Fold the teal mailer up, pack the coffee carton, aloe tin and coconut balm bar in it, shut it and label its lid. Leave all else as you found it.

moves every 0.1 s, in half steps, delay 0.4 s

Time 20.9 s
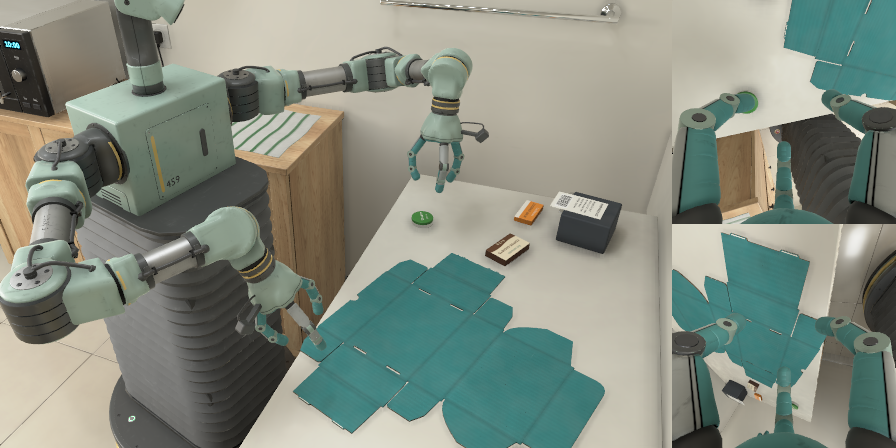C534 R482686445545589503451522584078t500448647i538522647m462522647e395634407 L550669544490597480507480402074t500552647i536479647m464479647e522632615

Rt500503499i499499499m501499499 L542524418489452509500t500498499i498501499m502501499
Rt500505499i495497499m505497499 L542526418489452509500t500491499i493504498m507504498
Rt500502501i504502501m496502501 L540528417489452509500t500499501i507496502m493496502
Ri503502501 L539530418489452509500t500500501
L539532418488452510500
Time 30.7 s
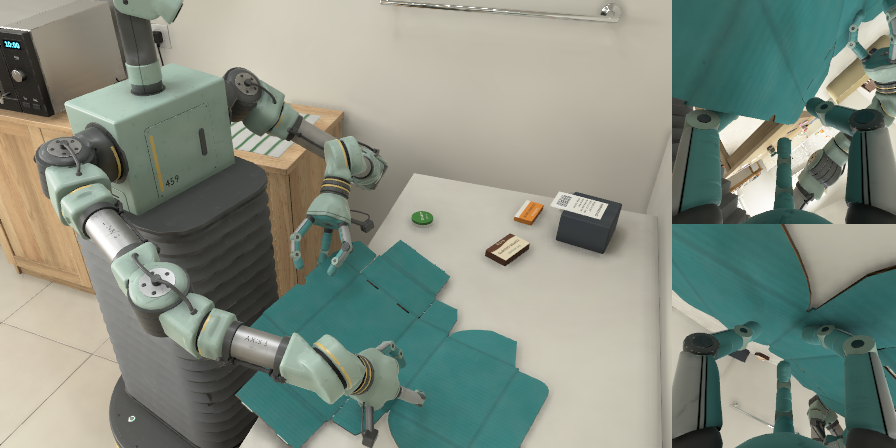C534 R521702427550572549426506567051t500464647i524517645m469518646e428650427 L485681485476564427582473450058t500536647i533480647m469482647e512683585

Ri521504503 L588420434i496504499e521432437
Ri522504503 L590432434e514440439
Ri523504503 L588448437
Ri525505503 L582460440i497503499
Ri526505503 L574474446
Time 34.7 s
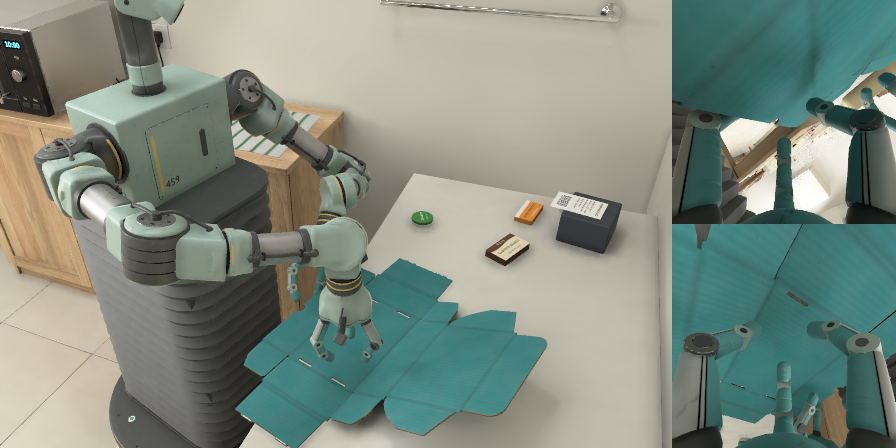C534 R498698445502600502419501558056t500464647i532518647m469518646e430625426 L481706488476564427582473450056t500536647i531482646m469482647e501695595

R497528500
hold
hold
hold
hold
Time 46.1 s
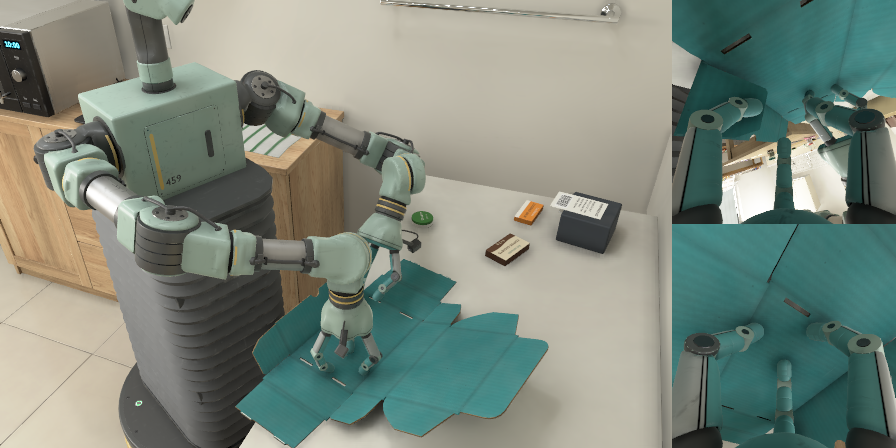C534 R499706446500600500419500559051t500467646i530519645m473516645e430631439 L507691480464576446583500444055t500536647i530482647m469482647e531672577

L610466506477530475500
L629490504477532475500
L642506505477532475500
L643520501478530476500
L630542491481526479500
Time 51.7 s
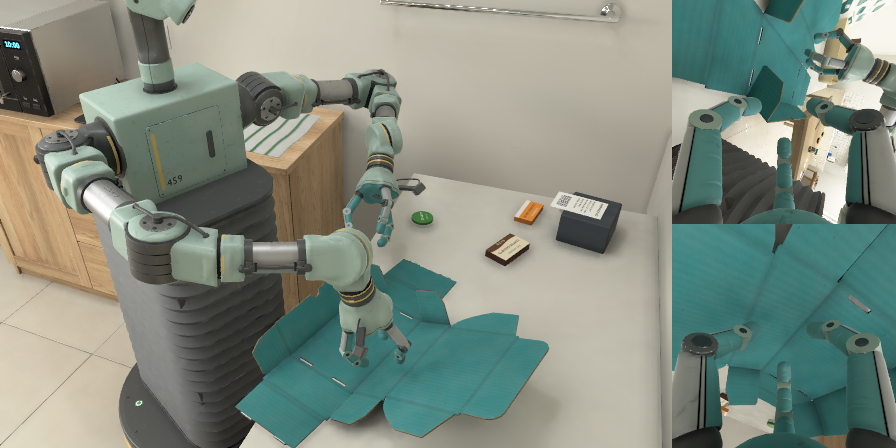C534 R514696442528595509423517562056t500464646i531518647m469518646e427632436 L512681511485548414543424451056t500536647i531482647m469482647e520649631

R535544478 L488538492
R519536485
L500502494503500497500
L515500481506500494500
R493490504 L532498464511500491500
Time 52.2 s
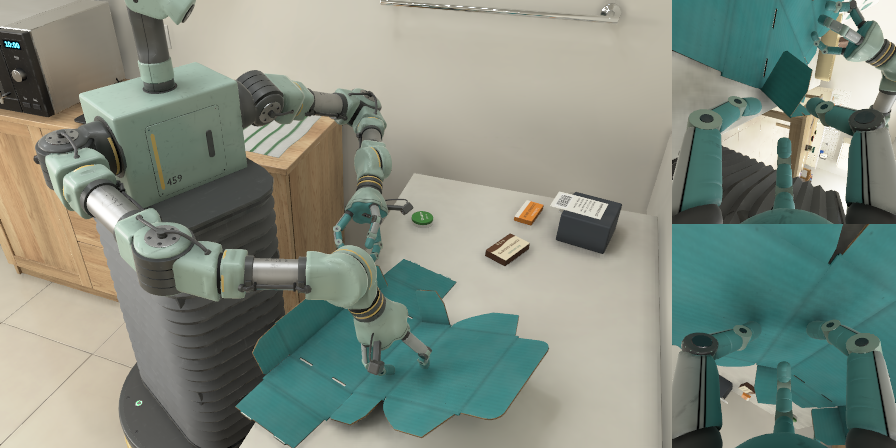C534 R525698438544589514428526565056t500464646i531518647m469518646e428638437 L507693512485539409544421458056t500536647i531482647m469482647e510665635

R474458516497500506500 L544498454514500488500
R453436527496500513500 L546498452514500488500
R430440533492500526500 L530496465511500491500
R417464535490500537500
R412486535486500544500
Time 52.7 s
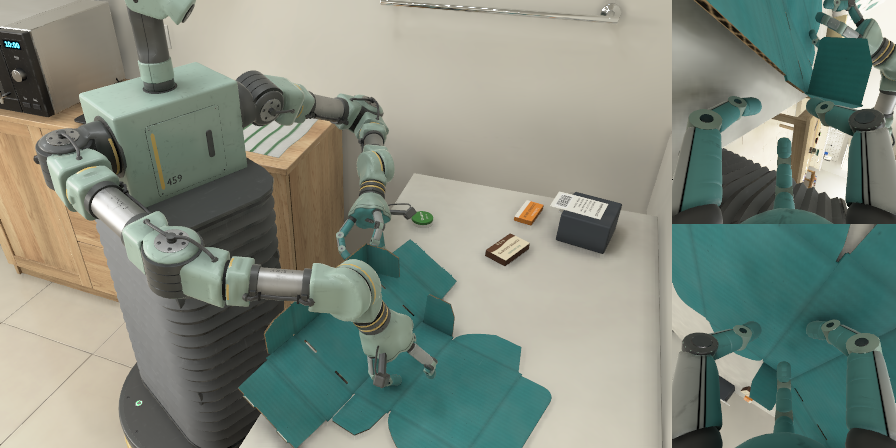C534 R527701437546588514429526565056t500464646i531518647m469518646e430642440 L510695508486543411542421456056t500536647i531482647m469482647e511668632

R412500535486500547500 L500498500
R412506532487500548500
R416516530487500546500
R426534529490500537500
R440552526492500526500
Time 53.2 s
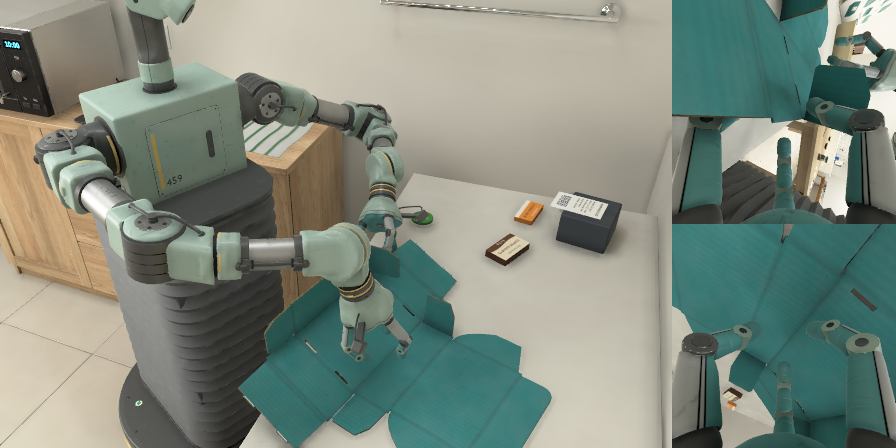C534 R511693443524597507424514564056t500464646i531518647m469518646e426629435 L515695503488549413538422451056t500536647i531482647m469482647e516670624

R459560519496500516500
R475560515
R485556510
R489550506 L496494499497500503500
R492536503 L489484495493504510500i499504499
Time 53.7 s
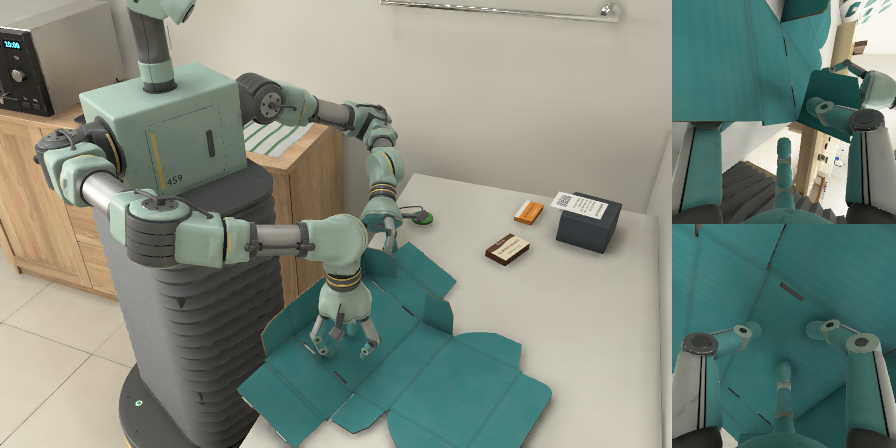C534 R498699448502600500423502563056t500464646i531518647m469518646e428625437 L515695503488549413538422451056t500536647i531482647m469482647e516670624

L481474488489508520500i497505499
Rm500504502 L478468479484510523500i496506499
L477466475479508522500
R493526502t500501501i500501502m500505502 L474470472479508519500i494504498
L474474472481506515500i494504498
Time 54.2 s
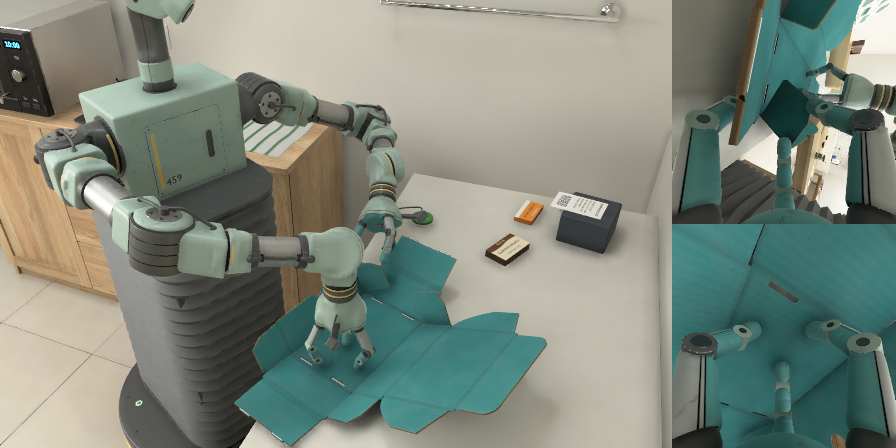C534 R496706450501600500423501563055t500463646i531517645m469515645e428630437 L514694503485546412541422452059t500536647i535479647m469482647e516671624

Ri500501502m499506502 L481482479i493503498
Rm499506503 L493494493494502506500
L512512517500502506500i494503499
Ri501501503m499506503 L526528536503504508500t500496499i493503499m504502499
Rm499507502 L531536543504502507500t500494498i491504498m508504498
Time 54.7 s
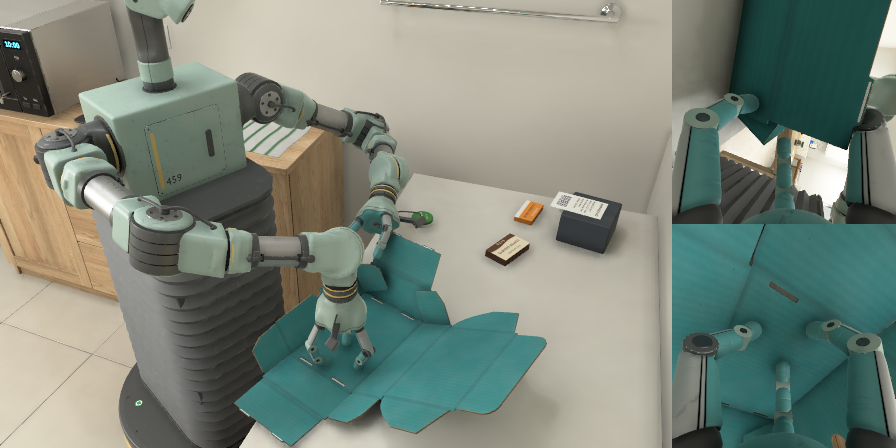C534 R496706449501600500423501563055t500464647i531518646m469516646e428630437 L510689498476533409548422459059t500536647i536481647m469482647e515675621

Rm499507502 L522536543506500506500t500495499i494502499m507504498
Ri501502502m498508502 L505526541507498504500t500498500i499500500m502501500
L486512544514496502500t500503501i503498501m494497501
Rm498509502 L469490559521492501500
L458480562524490501500m495497501
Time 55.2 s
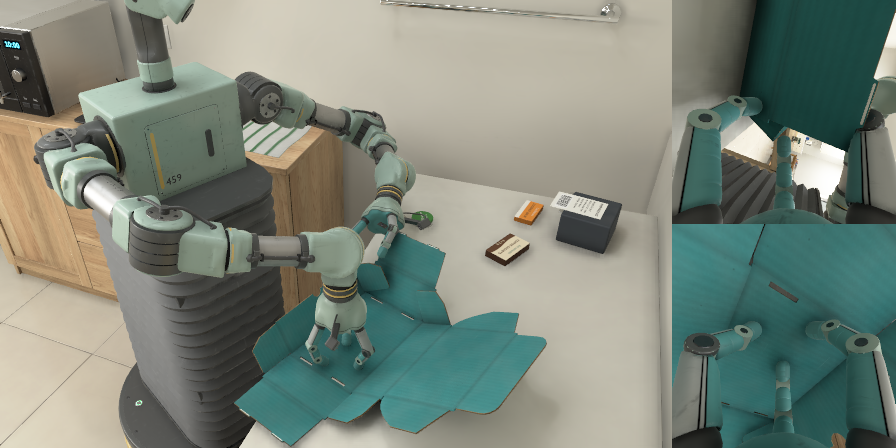C534 R496706449500600500423500563054t500464647i531517646m469516646e428630437 L513692503474532409551424459049t500533645i530483645m474485645e513675624

Rm498509502 L463482548
Rm498510502 L475488523
Rt500499500
Ri502502502
Rm497511502
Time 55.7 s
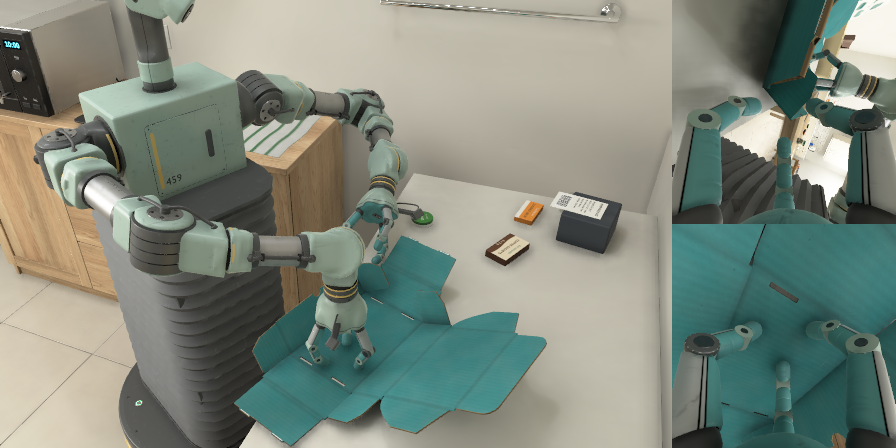C534 R496706449500600500423500563054t500464647i531518646m469516646e429630437 L509693515478543412554430453055t500535646i531482646m469482646e513660635

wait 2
Rm497512502
L497498500
Rt500499499 L496498499
Ri502503502m497512502
Rt500499500
Rt500500501i503503502
R492528503m497512502
Rt500501500
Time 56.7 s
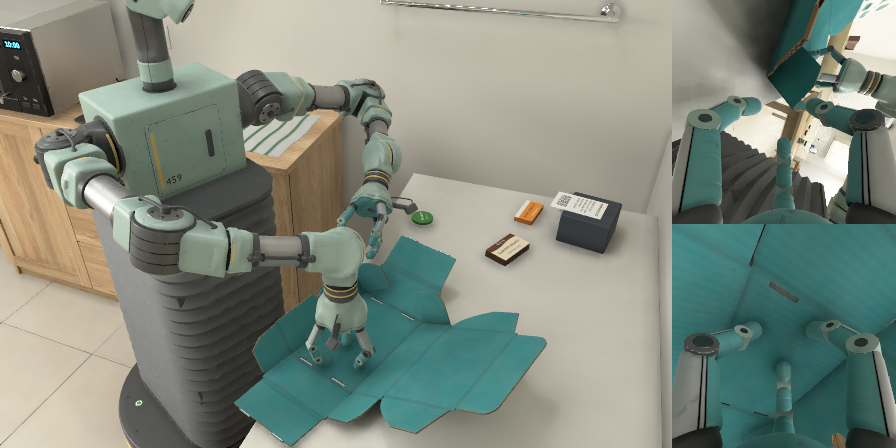C534 R496706449500600500423500564055t500464647i531518646m469517646e429630437 L508692516478543413554431452055t500535646i531482646m469482646e513658636

Rm496511502 L497496500501500499500
R492504503 L497484492509496503500e517484488
R492470503500500500500 L497466480520492505500e535474472
R492438503 L496450472528488508500e547474456
R489410500501502493500i502501501 L496442469531486508500
R486396500504502490500i499498499m501493499 L498440470531484508500
R477402498510502484500m503490498 L498440470533484509500e543538414
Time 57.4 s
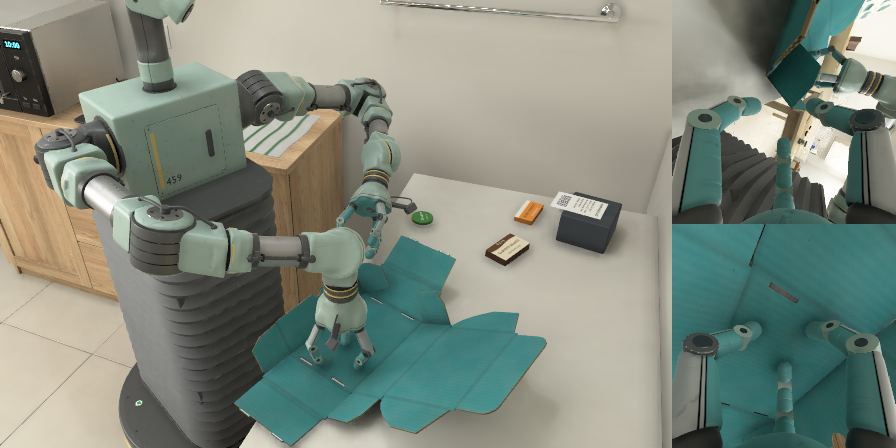C534 R496706449500600500423500564056t500464647i531518647m469520647e429630437 L508691515478545413555433451055t500535646i531482646m469482646e513657636

R469416495514502477500i498498498 L499440466534484508500e547552390
R460432490516502471500i499499499m502495499 L499440460537484508500e553550363
R452444487519502466500 L500444453540484508500e558530340
R446450487522500463500 L502450446544484506500
R443456490523500458500 L504464440547486503500
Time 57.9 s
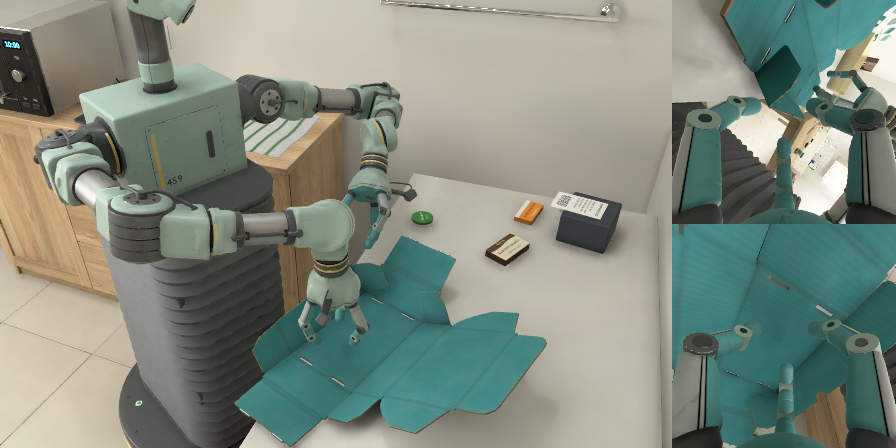C534 R494690450505600503423502564058t500464647i532518647m467521647e424621433 L508681509483562423564448444055t500535646i531482646m469482646e522656625

R440460493523498458500 L508478436549488497500
R435468496522498457500 L511496433548490493500
R429476502520498456500 L514506430549492489500
R420486509517498456500 L515516429549492489500
R416494516516498454500 L515518426549492489500
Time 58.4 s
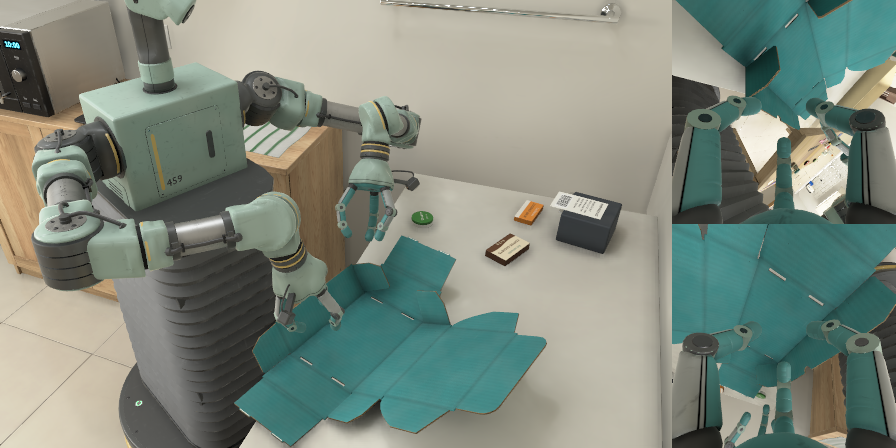C534 R485679447529594516426512566056t500464647i531518647m469518646e402622421 L509673499486580442572468438056t500535646i531482646m469482646e533661596

R409504523514498456500 L517522425549492489500
R407512528514498456500 L517528427548494488500
R406530535512498459500 L517546433546494489500
R412546538509498464500 L516564440539496491500
R436540530506498476500 L512588459528496494500
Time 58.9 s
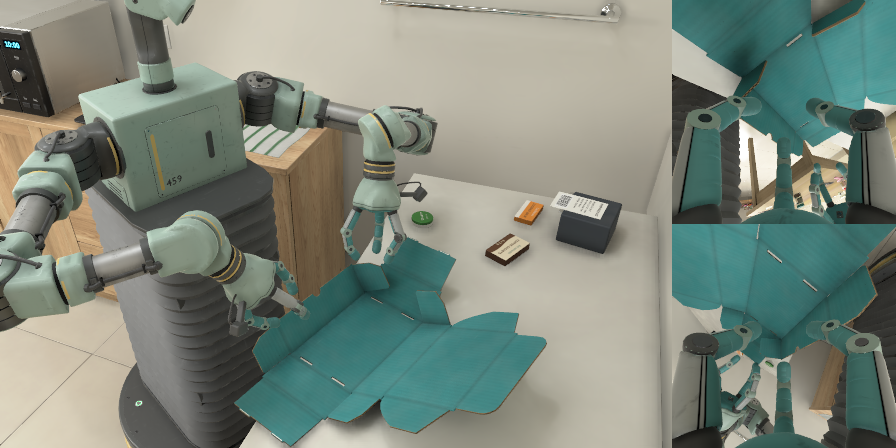C534 R472676449555579528430525567056t500464647i531518647m469518646e375633414 L512676486493596471574486435056t500535646i531482646m469482646e538650566

R464524521 L505602477
L503604494
L503594500
L500576503e493540504
L499558501e494526503
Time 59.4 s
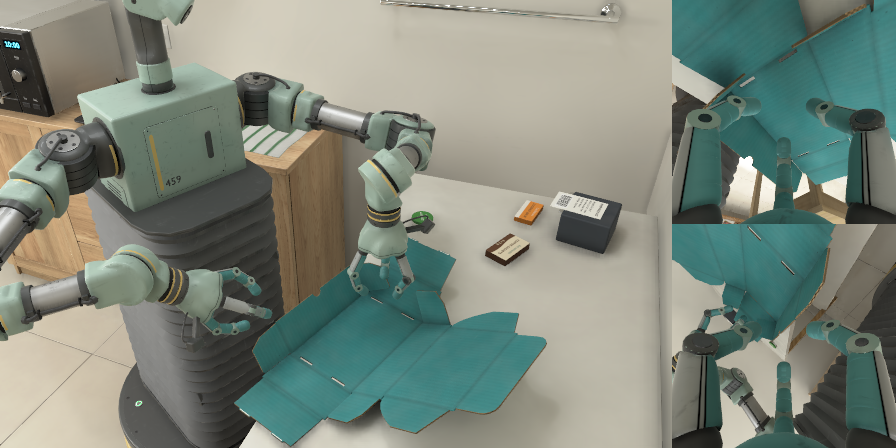C534 R456682454572561533437537569056t500464647i531518647m469518646e347647417 L515688475499600499576500435056t500535646i531482646m469482646e534642543

R499498501 L499546501
L499540501
L500528503
L499528504i499500501
Lt500501501
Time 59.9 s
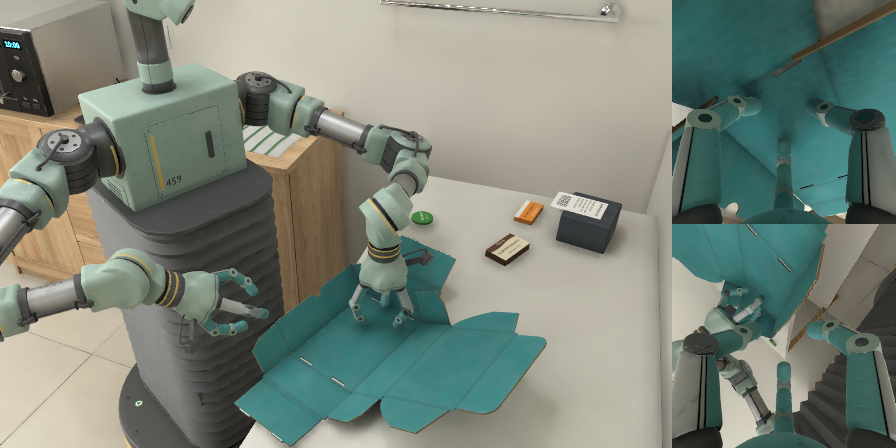C534 R455682455572560534437537569056t500464647i531518647m469518646e344648418 L516705474500600500576500435056t500535646i531482646m469482646e532651542

Lm499500502
Li498500502
hold
Lt500502501i498501503m498500502
hold
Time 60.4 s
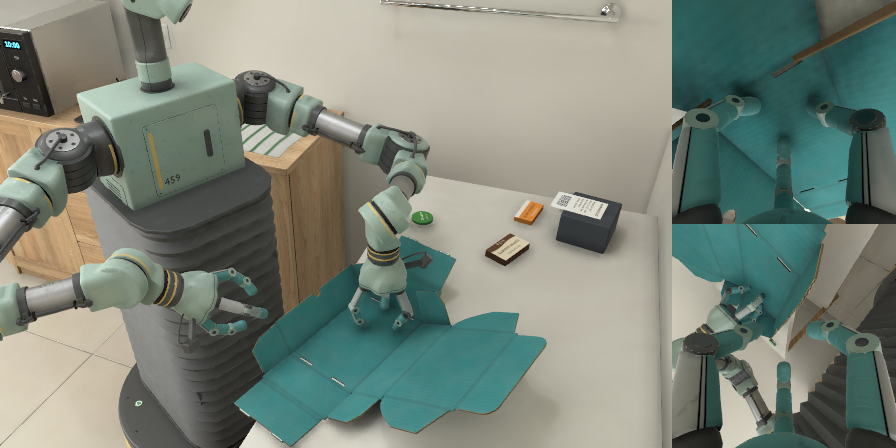C534 R455682455572560534437537569056t500464647i531518647m469518646e344648418 L516706474500600499576500435056t500535646i532482645m470482645e531652542

R503498500 Lm498500502
R507500498
Li498500502
hold
Lt500502501i497500502m497499502
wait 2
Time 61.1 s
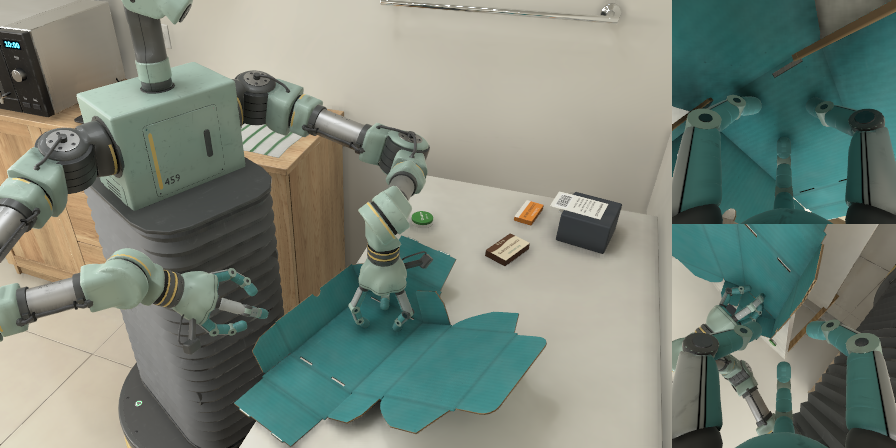C534 R455682455572560534437537569056t500464647i531518647m469518646e345648418 L516706474500600500576500435055t500536647i532482646m470482646e531652542

hold
R506544500 L500526503
R514584497 L500522503m496499502
R529594489 Li497499502
R548568476 Lt500503500
R557526460
R564492450
R570474450500502503500
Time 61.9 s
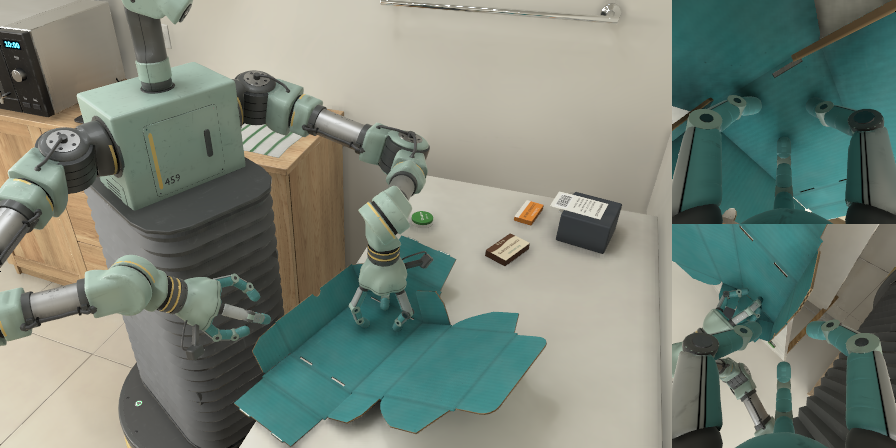C534 R456688454572560534437537569056t500464647i531518647m469518646e345651418 L516706474500600500576500435055t500535647i532482647m470482647e531652542

R577468457502504507500 Lt500498500i497500501
R583472477507504515500
R588476495510506524500 Lm496499502
R585482521516504532500
R582488542519502538500i499497500
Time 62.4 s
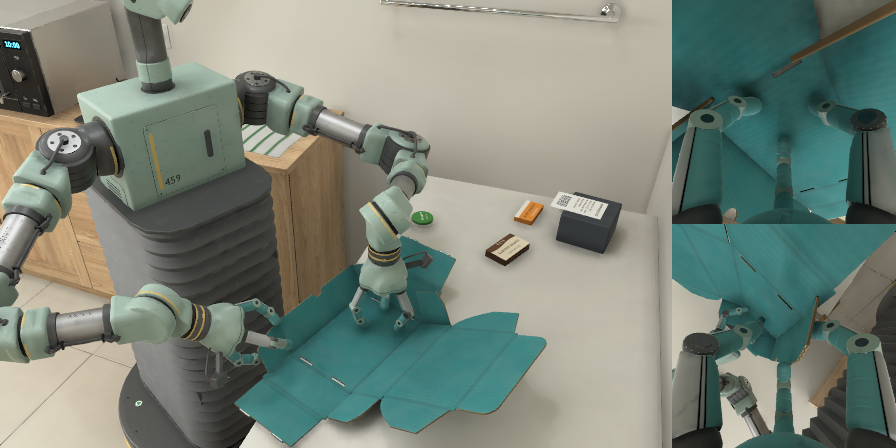C534 R466694447572560534437537569056t500464647i531519647m469518646e355655418 L516706474500600501576501435057t500538647i531482647m469482647e531651542

R568496559518500539500e623464507 L499522504499500499500m495499501
R551502571516496538500i497498500
R530508570512494531500
R514512563509494525500 Lt500499499
R501516557509494520500 L497522503i498500500
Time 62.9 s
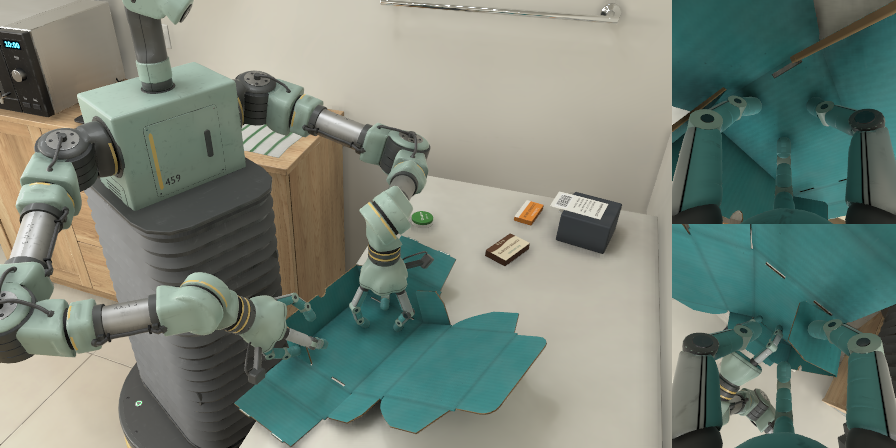C534 R482691447563568538434520573057t500464647i533519647m469518646e376650416 L516706474500600501576501435056t500536647i531482647m469482647e531651542

R497518550509494514500
R494514536507496510500i499501499
R496506516504498504500 Lt500501501
R500488483497502497500i500502500 Li498500501
R499470455493504490500
